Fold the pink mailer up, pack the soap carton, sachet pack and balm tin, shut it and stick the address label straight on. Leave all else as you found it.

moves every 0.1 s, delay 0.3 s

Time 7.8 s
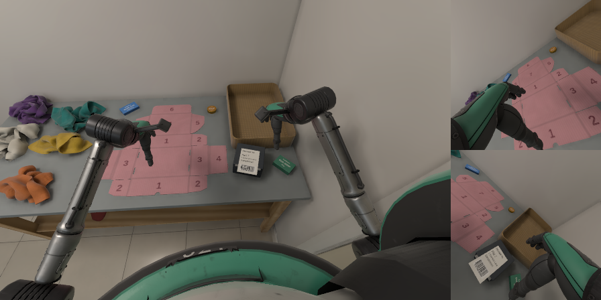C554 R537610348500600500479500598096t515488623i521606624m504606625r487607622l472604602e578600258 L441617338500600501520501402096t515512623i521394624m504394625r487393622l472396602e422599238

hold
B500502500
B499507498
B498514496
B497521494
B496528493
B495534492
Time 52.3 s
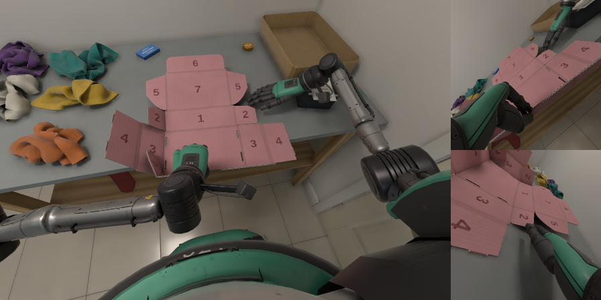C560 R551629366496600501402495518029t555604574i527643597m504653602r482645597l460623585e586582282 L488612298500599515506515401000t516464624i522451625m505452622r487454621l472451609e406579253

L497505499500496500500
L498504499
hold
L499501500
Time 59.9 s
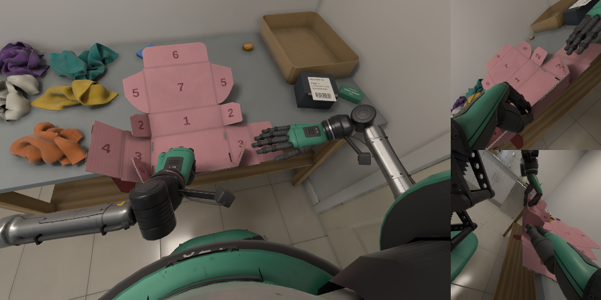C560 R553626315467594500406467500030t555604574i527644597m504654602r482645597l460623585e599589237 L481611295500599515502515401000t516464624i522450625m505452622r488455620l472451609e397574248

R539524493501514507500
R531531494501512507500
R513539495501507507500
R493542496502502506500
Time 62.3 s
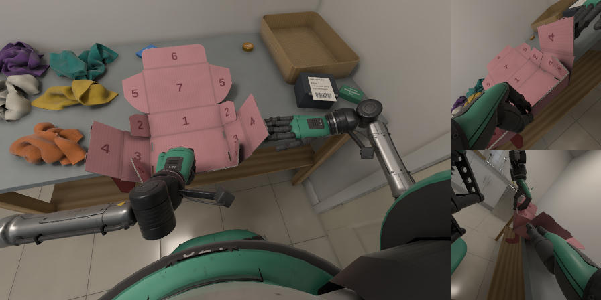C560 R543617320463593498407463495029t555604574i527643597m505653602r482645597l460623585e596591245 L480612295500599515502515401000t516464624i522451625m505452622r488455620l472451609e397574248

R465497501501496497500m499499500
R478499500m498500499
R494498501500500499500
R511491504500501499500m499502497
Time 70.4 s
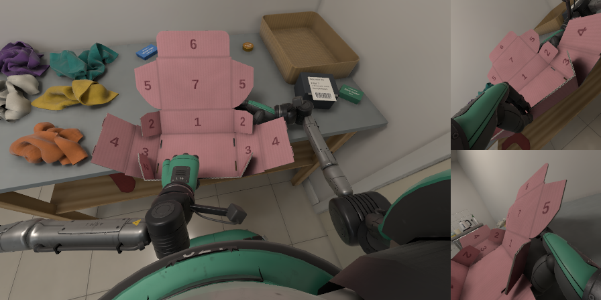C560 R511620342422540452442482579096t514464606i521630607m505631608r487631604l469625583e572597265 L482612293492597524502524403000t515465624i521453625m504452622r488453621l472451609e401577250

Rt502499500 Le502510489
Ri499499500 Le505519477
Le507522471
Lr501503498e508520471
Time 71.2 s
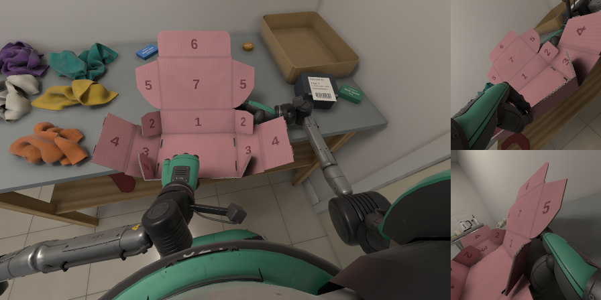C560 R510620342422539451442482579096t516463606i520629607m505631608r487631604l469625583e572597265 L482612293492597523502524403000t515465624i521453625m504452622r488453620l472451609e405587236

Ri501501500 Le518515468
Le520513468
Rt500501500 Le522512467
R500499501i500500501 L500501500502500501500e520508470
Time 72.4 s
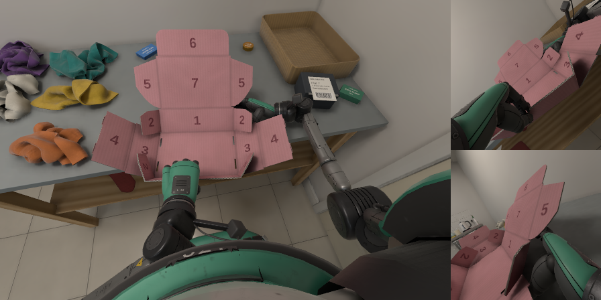C560 R511620345422539452442482579096t515464606i521630607m505631608r487631604l469625583e571596268 L482612293491590542501542409000t515464624i521452625m504452622r488453620l472451609e415595205

R502488500500504502500i500501500
R500488499498505503500
R498490498497505503500
R498492498498505501500
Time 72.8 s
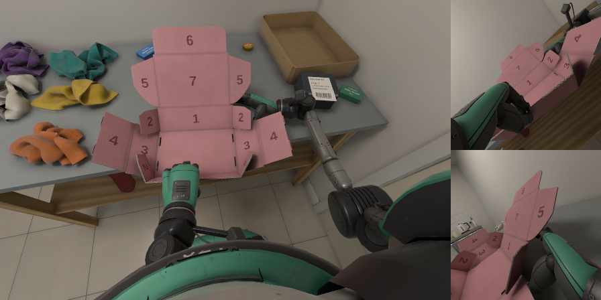C560 R512616346419538455445480581096t515464606i521629607m505631608r487631604l469625583e572596267 L482612293491588547501547412000t515464624i521452625m504452622r488453620l472451609e414594203

R499495499499503500500t500499500
hold
hold
R494499501500502501500t500500499 L499500501497500499500
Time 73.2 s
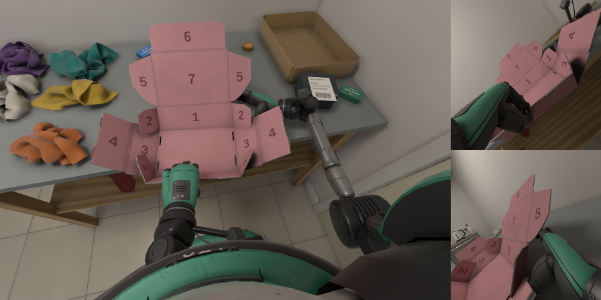C560 R511613346416535459451482585096t514464606i521630607m505631608r487631604l469625583e572597263 L482612293491588547501547412000t515464624i521452625m504452622r488453620l472451609e414594204

R489498502501504501500t499500500 L499499502493501497500
R490498498501505500500t500501500 L499498502492502496500
R494499492500507500500t502500500 L500498502492502496500
R497499486498508500500 L500498502492501497500
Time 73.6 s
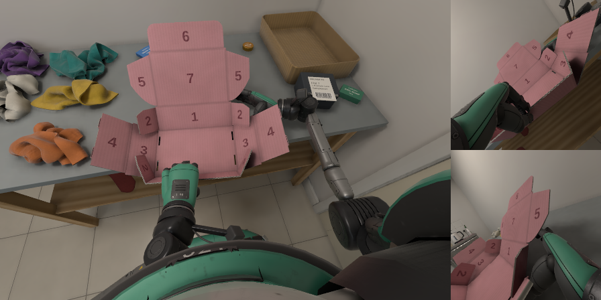C560 R509612347414534461453481586096t513463606i521630607m505631608r487631604l469625583e571598262 L482612293493590542502542409000t515465624i521452625m504452622r489454620l472451609e414594204

R499499483496507500500t504500500 L500497502493501497500
R499499489497504500500 L500498501495501498500
L500500501498501499500
R499500500500501500500t503501501
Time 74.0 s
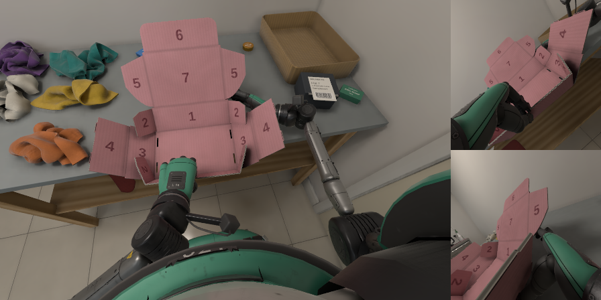C560 R507612342411534469462483591096t513463606i521630607m505631608r487631604l469625583e571600253 L482612294499595532502532405000t516465624i521452625m504453622r489455619l472451609e415595207

Rt503501501
hold
R499500499t502503504i500495504m499497503r500497503l501498503
R499501497499499500500t501509508i500490508m499491508r500492507l502494508
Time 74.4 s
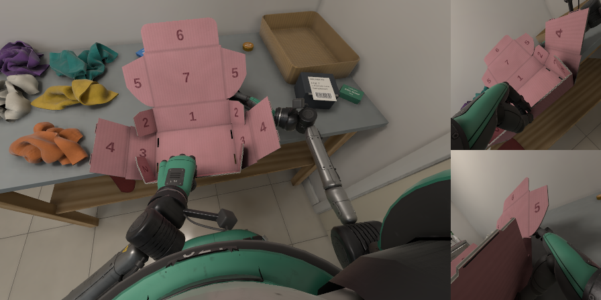C560 R507612341411534470463484592096t514463606i521630607m505631608r487631604l469625583e571601251 L482612294500595530501530405000t516465624i521452625m504453622r489455619l472451609e414595207

R498503494499497500500t501512510i500486511m500488510r500489510l502491510
R499503493t501511508i500487509m500488509r500488509l502490510
R501503494t501509506i500487508m500487508r500488508l501490509 L500499500499500500500i498516492m500504497r499500500
R502502493499501500500t502507504i501500499m500495503r500494504l501495504 L500499503494500500500
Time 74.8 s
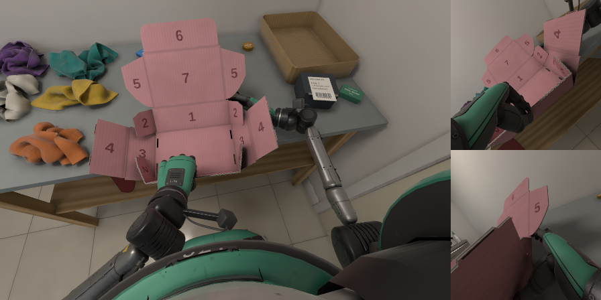C560 R507612340411533468461485591096t514469611i521622615m504623615r487624611l471619590e572601251 L482612294500595530501530405000t516465624i521452625m504453622r489455619l472451609e414595207

R502501493498501501500t502506503m500495503r500495503l500495504 L500498506489500500500
R502500494497500501500t502506503m500497502r500496502l500497502 L501498507486500500500
R503500494497500500500t502507504i500502499 L501498507485500500500
R503500494497500500500t503505502i500496502m500499500 L500498507485500500500r500499501
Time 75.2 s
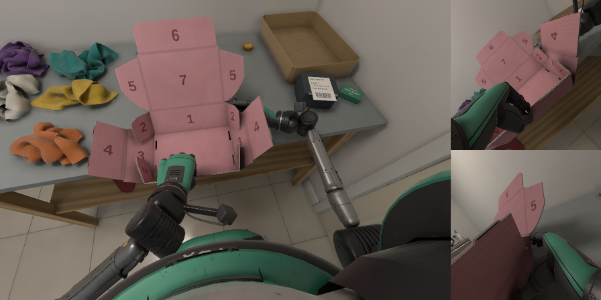C560 R508613337411533467461486591096t513477617i521616618m504613622r487613618l472609599e572601249 L481612295500598522501522402000t515465624i521452625m504453621r488455619l472451609e417597210

R503500494497499500500t503510503i500490505m500496500r500498501l500499501 L500498507485500500500
R502499494498499500500t503520505i500485506m500494501 L500499507485500500500
R501499495498499500500t503521505i500486505m500493501 L501499507485500500500
R500499497t503519504i500486505m500493502r500498501l500498502 L501499506485501500500
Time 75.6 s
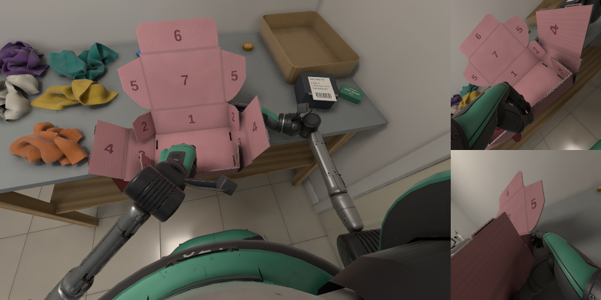C560 R509613335412531465460490591096t512483620i521616618m504609623r487610620l472608600e574601247 L481611296500600500502500400000t515465624i521452625m504453621r488454620l472451609e425600220

Rt503518503i500487505m500492502r500494501l500495503 L500499506486501500500
Rt503511502i500491504m500495502r500494501l500495503 L500499504491500500500
Rt503506502i500491504m500494500r500492501l500494503
Rt502499502i501495503m500497500r500493500l500494503
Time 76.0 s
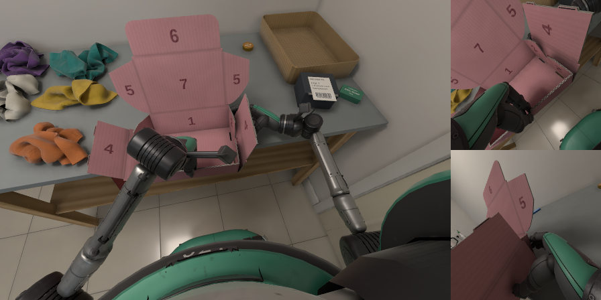C560 R510613334412530463459491591086t512501624i520603623m504600625r487607621l472605602e575600247 L481611298500598479501479402000t516465624i521452625m504454621r488454620l472451609e432601229

Rt502495501i501497502m500499500l500496502
Rt502499501i501493501m500495500r500492500l500494503
R499500500500499500500t502499500i501496500r500493500
R500499504498495499500t502494498i501503498m500502499r500501500l500501500 Lt503474489m501502499r501501500
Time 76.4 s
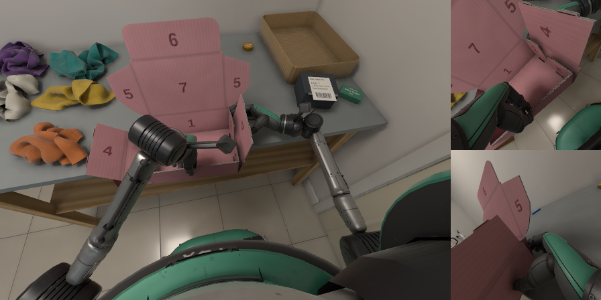C560 R510613334412530464460491591081t513502626i520600626m504595626r487597621l472597606e575600247 L481611298500597476502476403000t515466624i521452625m504454621r488454620l472451609e433601231

R500498507496491498500t500484495i501513495m500517497r500516497l500511494
R501494504491492495500t501479492i500518493m500523495r500518497l501516491
R501491498486494492500t500481492i500518491m500519494r500518495l500517489
R499488493485499491500t501487493i500516491m500511496r500512496 Lm500501500
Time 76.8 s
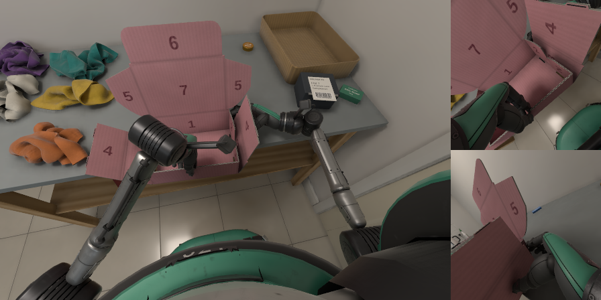C560 R510612335415530457453495588088t512495624i521598626m504597625r487598621l472597606e575599252 L481611299500597476502476403000t515465624i521452625m505454621r488454620l472451609e433601231

R497488490485504491500t503492495i501514490
R495488490485510492500t506495496i501507493l499504497
R493490492486515493500t506499499i501501498
R493492494489515495500t503504502i500495503m500498501r500496502l499499501e509499484
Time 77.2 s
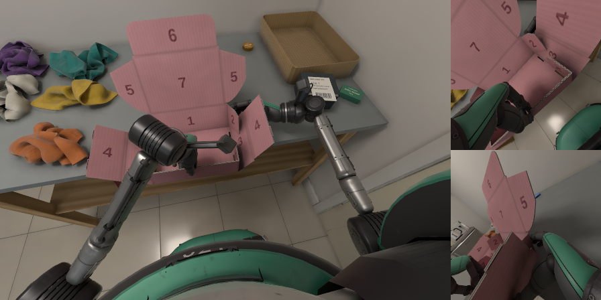C560 R510608333420530449453519586096t511475615i520620616m504617619r487617616l473611597e581597255 L481611299500597477502477403000t516465624i521452625m505453621r489455620l472451609e433601231

R493495496493513497500t501512506i500490506m500495502r500495503l500496503
R493497497495512498500t502522508i500486507m500491502
R492498497495513498500t502524508i500486506m500491502r500496501
R491500495499517497500r500495502l500499501
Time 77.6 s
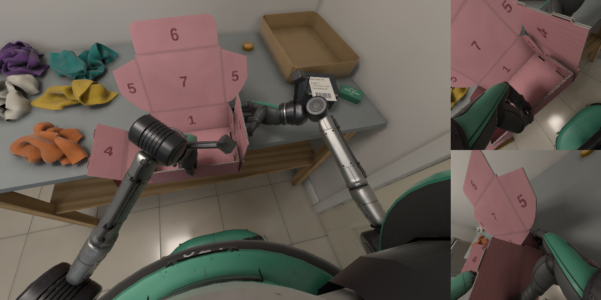C560 R507605331413530461473537589096t513477616i521619615m504617619r487615617l472612597e585597248 L481610299500597477502477403000t516465624i521452625m505453622r489455620l472451609e433601231

R488502494503520496500t505516505r500496501
R486504493507521496500t505511503i500499501m500497501r500498501l500498501
R487507493511520494500t500502500i500502500m500498501l500498501
R490510493515515491500t497498500m500498502r501499500l500497502
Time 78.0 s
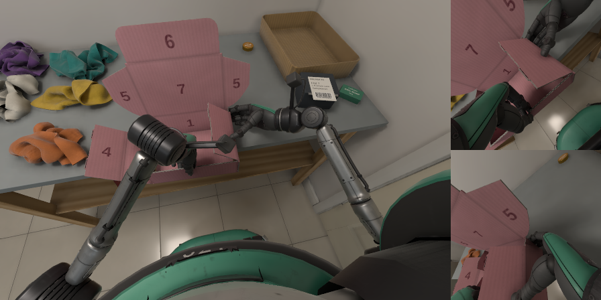C560 R504605330407533482496539592096t515489622i521607621m504611621r487614618l472609599e583598239 L481611299500597476502476403000t515465624i521452625m505453622r489455620l472451609e433601231

R492511494516509490500t496496499i500501501
R495509496511504492500t496495499i500500501
Rt495495498i501499501m501499501r500501500
Rt495495498i501498501
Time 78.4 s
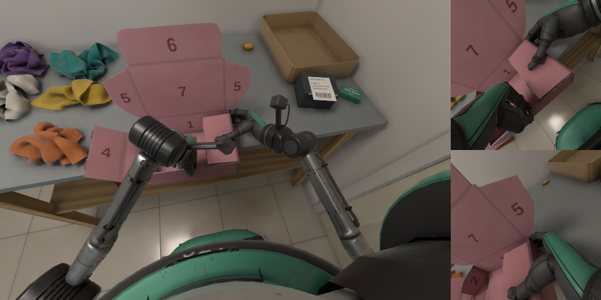C560 R501608329410543509519520596096t520488622i520613619m503611622r487613618l472606601e575599225 L481611298500597476502476403000t516465624i521452625m505453622r489455620l472451609e433601231

hold
Rt495497498i501498501m500499500
Rt496498499i501497502
Rt496501501i501496503m500498501r500499501
